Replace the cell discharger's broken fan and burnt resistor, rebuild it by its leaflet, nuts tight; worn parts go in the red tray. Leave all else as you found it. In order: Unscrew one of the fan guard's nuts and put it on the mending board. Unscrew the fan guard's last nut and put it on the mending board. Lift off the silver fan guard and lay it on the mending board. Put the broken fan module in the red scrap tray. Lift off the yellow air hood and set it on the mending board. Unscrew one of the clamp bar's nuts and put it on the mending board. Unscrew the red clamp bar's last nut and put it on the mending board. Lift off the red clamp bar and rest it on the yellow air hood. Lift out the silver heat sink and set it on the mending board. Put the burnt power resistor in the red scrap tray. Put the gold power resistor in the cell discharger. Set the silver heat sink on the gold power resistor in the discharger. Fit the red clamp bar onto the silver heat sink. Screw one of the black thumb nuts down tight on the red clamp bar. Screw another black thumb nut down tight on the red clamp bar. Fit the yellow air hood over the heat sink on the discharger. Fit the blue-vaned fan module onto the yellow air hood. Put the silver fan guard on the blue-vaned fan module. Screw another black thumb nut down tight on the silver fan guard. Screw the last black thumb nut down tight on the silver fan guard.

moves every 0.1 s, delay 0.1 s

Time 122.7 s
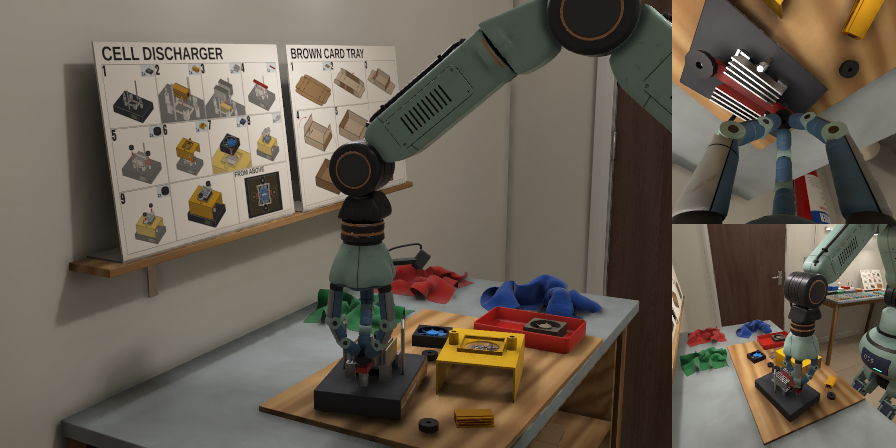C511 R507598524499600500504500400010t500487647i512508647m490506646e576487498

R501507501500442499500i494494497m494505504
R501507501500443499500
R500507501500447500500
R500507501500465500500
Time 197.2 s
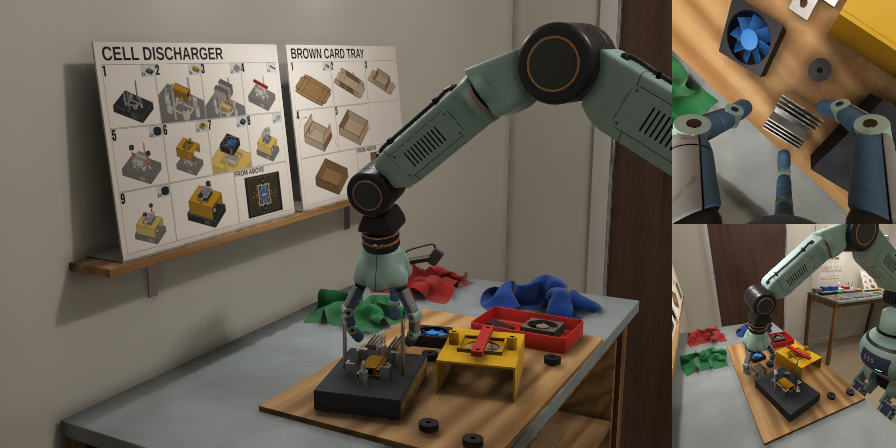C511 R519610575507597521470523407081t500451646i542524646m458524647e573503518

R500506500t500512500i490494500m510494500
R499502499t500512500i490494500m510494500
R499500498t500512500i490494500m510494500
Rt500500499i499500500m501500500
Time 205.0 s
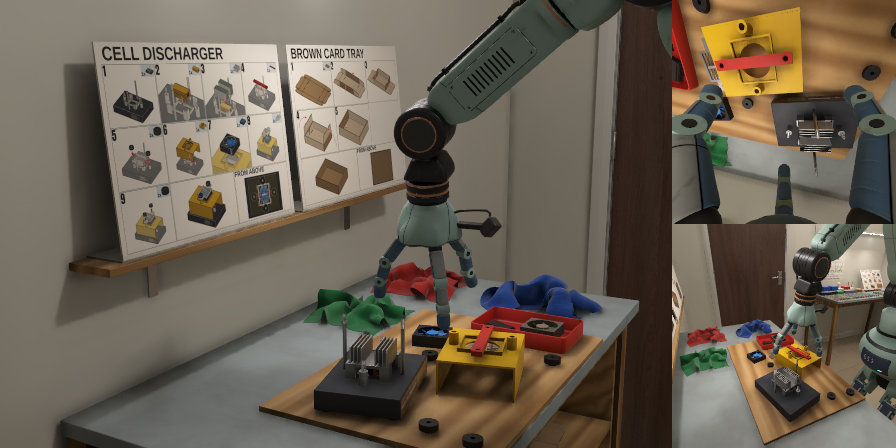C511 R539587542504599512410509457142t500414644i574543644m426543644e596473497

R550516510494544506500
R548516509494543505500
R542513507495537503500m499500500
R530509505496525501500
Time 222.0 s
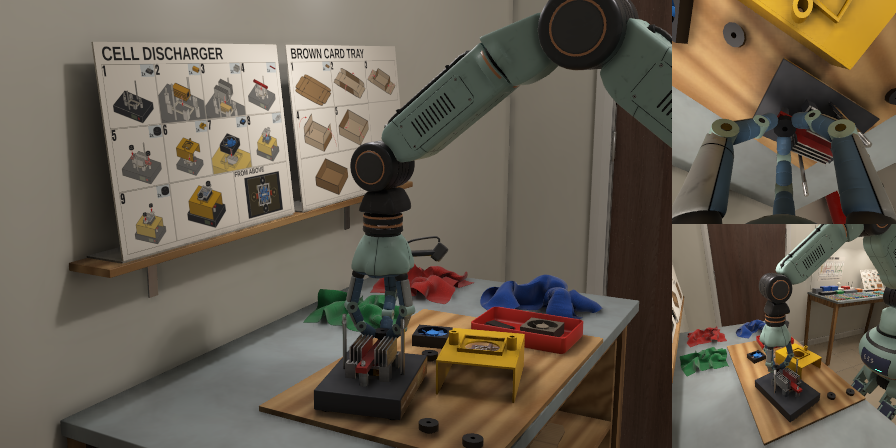C511 R516600550500600500470500405020t500483645i516510645m483509646e578491509

hold
R500501500500504500500t500507497i491495495m511493494
R500500500500507500500t500502499i497498499m503498499
R500496500t500499500i501501500m499501500
R500492500500499500500t500497500i502502500m497501500
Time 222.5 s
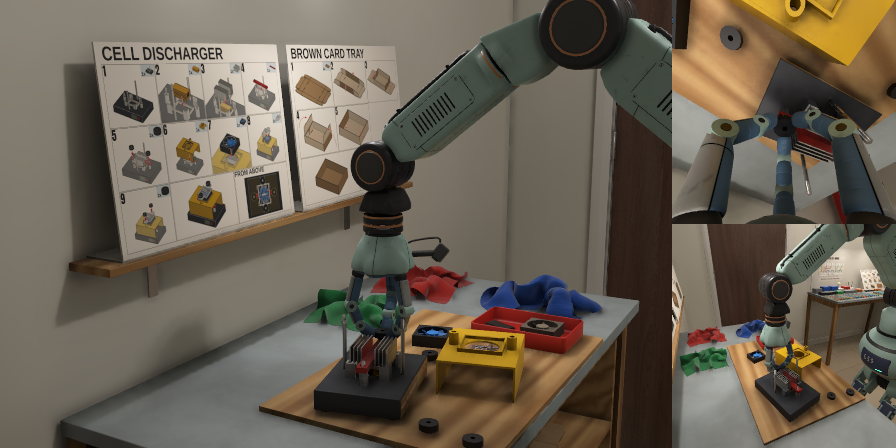C511 R516600550500600500464500407023t500482646i517510646m483510646e578491509

R500488500500485500500
R499487500500470500500t500500501i499499500m501499500
R499492500500463500500t500506498i493495497m508495497
R499499500500462500500t500502501i499499501m502499501
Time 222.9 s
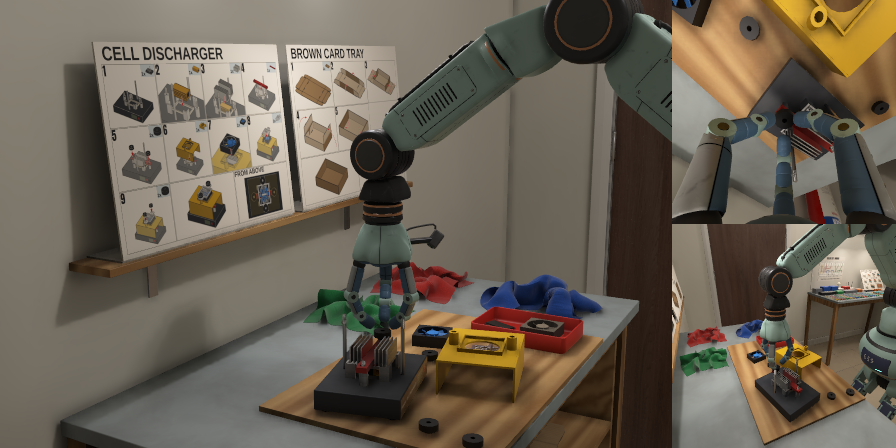C511 R516596550500600500493500400024t500481646i517510645m482510646e579490508

R500502500500462500500t500503501i499499502m502499501
R500502500500462500500i500500502m501500502
R500501500500461500500t500504501i497499501m503498501
R500501500500464501500t500503500i496498500m504498500
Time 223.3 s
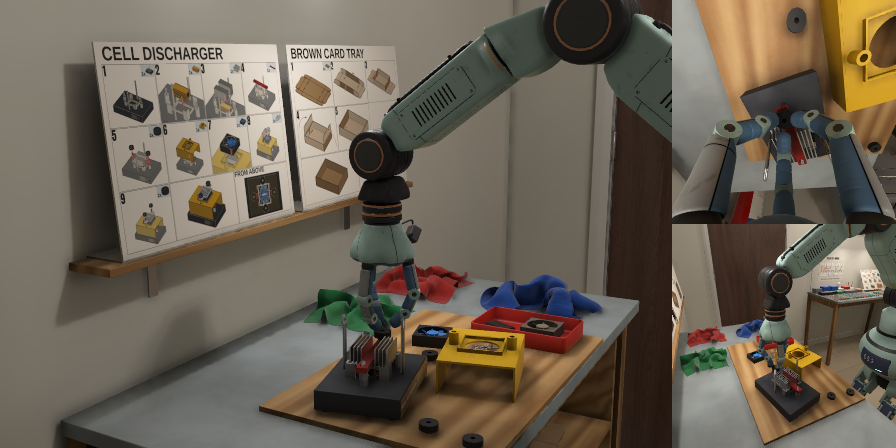C511 R516596550500600500547500412017t500485647i515509647m485508647e579490508

R500501500500478501500t500505498i493496497m506496497
R500501500500492500500t500501500i498499500m502499500
hold
Rt500498501
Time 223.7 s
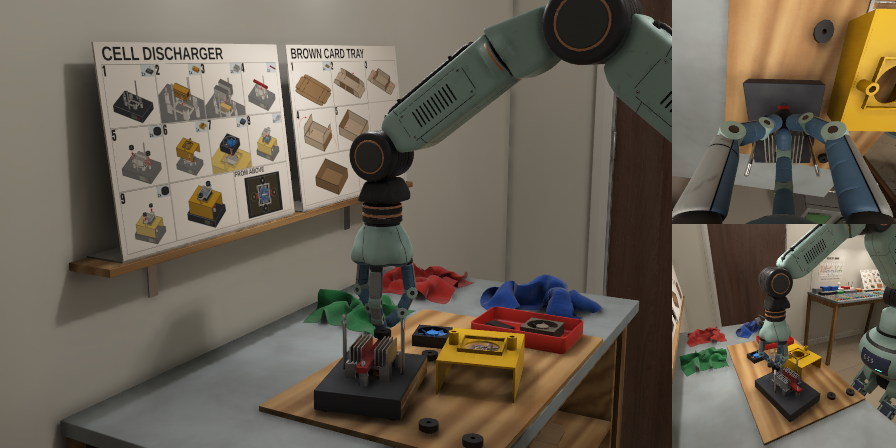C511 R516597550500600500570500428009t500488647i511507646m489506647e579490509

Rt500499500
R500505500
R500510500500505500500
R500508500500525500500
R500507500500547500500
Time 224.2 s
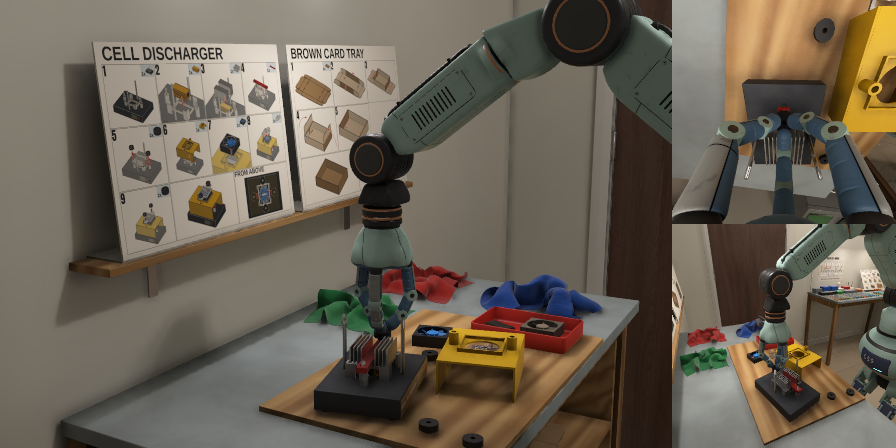C511 R516598550500600500564500423009t500487647i512506646m489506646e578490509

R500507500500558499500
R500507501500560499500
R500507501500560499500m499500501
R500507501500560499500
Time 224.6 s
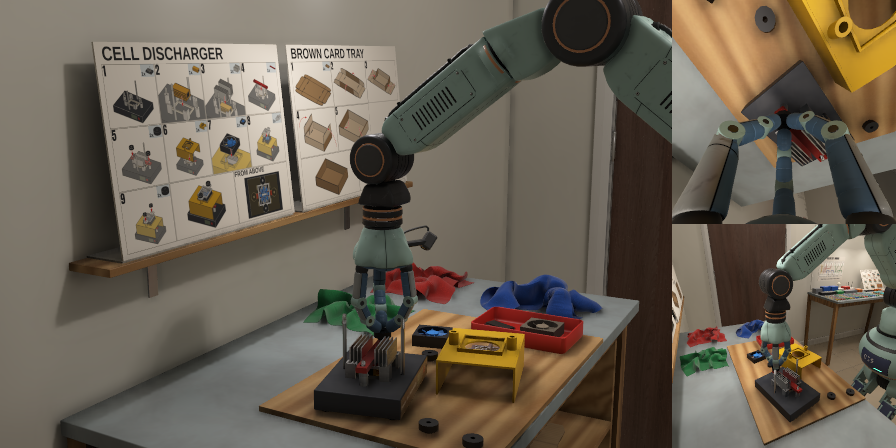C511 R516598549500600500486500401009t500487647i512506646m490506646e578490509

R500507501500562499500i499502501m498500501
R500507501500562499500
R500507501500560499500
R500507501501562499500m498500502
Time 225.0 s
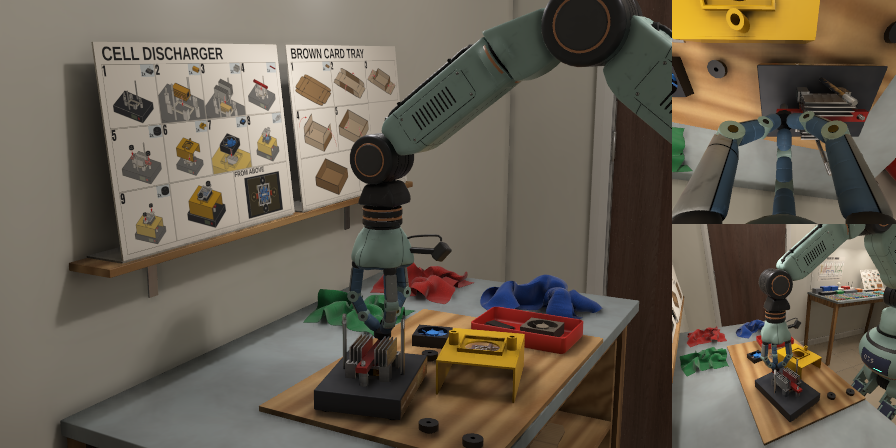C511 R516598549500600499414499449009t500487647i512506646m490506646e578491509

R500507501501562499500i499502502
R500507501500560499500m497501502
R501507501500560499500i498503502
R501507501500561499500
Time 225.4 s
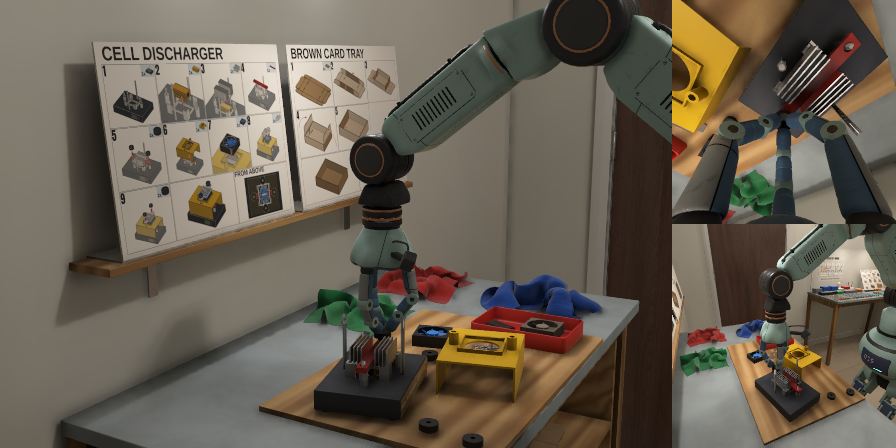C511 R516598549499600500403500525009t500487647i511505646m490506646e578490509

R501508501500560499500i499504501
R501508501500561499500m497502502
R501508501500561499500i500505501
R501507501499561499500
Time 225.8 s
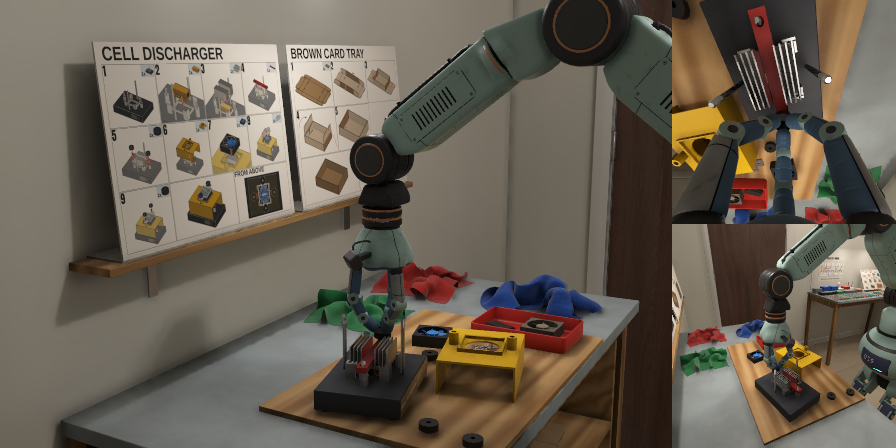C511 R516598550499600500470499596009t500487647i511505646m489505646e578490509

R501507500499561499500m497503502
R501507500500560499500i500505502
R501507500500561499500i500506502
R501507500500561499500
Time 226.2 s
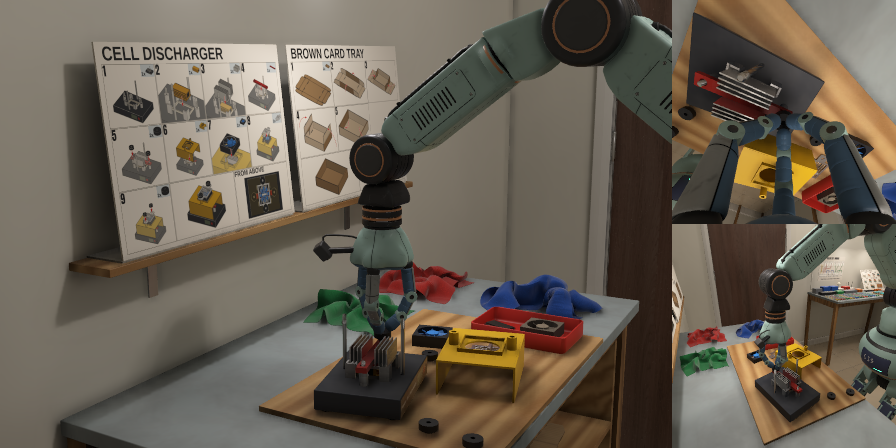C511 R516598550500600500556500583009t500487647i510505646m489506646e578490509

R501508500499562499500
R501508500499561499500i501506502
R501508500500561499500
R501507499500557499500
